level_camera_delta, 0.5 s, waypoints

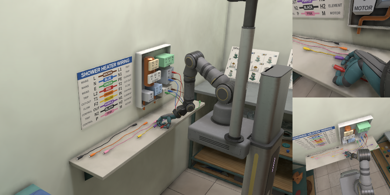R 97 836 1616, -40 73 -55, -81 0 58, 12, tips 15 22 90, 15 57 91, 5 37 62. Base. Camera 835, 0 37 93, 100 -1 0

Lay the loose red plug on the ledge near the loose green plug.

R499501500500500500493t499503500i500494500m500500499 B500500500
